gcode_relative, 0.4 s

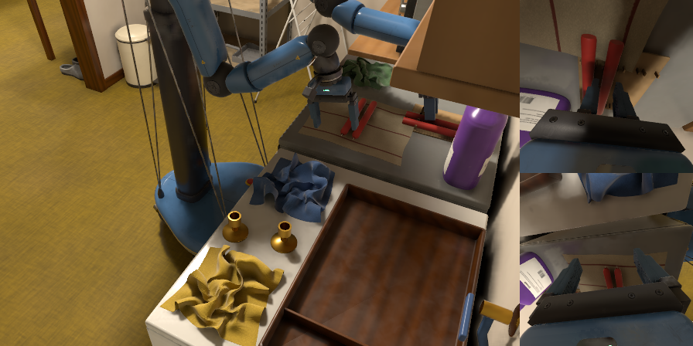R 517 -183 946, 26 0 -97, -97 1 -26, 94. L 731 64 895, 26 0 -97, 2 100 0, 27. Base. Camera 757 -1108 1610, -33 66 -67, 89 45 0

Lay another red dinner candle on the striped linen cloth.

T2 G91 G1 X0.1 Y1.0 Z-15.5
